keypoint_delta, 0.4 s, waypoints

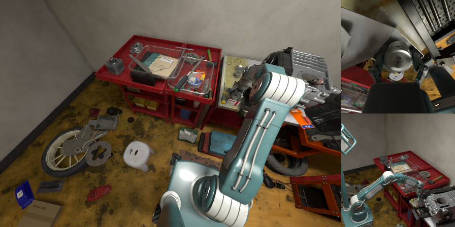R 454 610 524, 8 100 4, 39 0 -92, 56. Base. Head 18 58. Camera 1468, 0 85 53, 100 0 0

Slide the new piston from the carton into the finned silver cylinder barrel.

R431383477518475547511502568
